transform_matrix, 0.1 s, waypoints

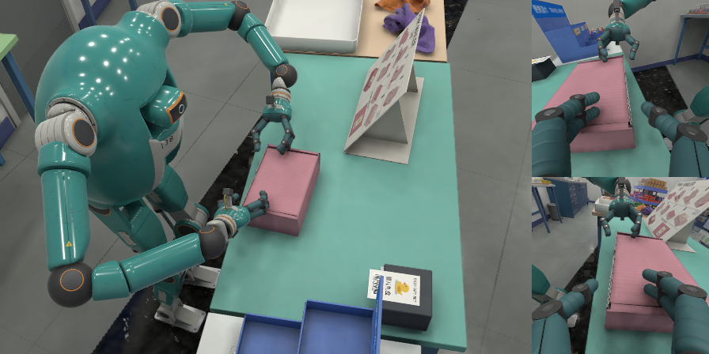R 384 -95 88, 5 92 -40, 98 3 20, 62, tips 0 -40 145, 12 38 147, -12 41 146. L 384 99 88, 4 -92 -39, -98 5 -21, 57, tips 0 38 145, 12 -36 146, -12 -36 147. Base. Camera 742 -888 1139, -24 62 -75, 95 29 -6
right matrix: -0.194 0.980 0.053 0.384 0.399 0.029 0.916 -0.095 0.896 0.199 -0.397 0.088; gripper: 0.062; thumb: 0.000 -0.040 0.145; index: 0.012 0.038 0.147; middle: -0.012 0.041 0.146
left matrix: -0.216 -0.976 0.039 0.384 -0.385 0.049 -0.922 0.099 0.897 -0.214 -0.386 0.088; gripper: 0.057; thumb: 0.000 0.038 0.145; index: 0.012 -0.036 0.146; middle: -0.012 -0.036 0.147
base: 0.000 0.000 0.000

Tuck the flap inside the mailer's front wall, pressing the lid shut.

right matrix: -0.187 0.981 0.050 0.384 0.403 0.030 0.915 -0.096 0.896 0.191 -0.401 0.089; gripper: 0.061; thumb: 0.000 -0.039 0.145; middle: -0.012 0.037 0.147
left matrix: -0.213 -0.976 0.037 0.385 -0.391 0.051 -0.919 0.099 0.895 -0.210 -0.393 0.089; index: 0.012 -0.035 0.146
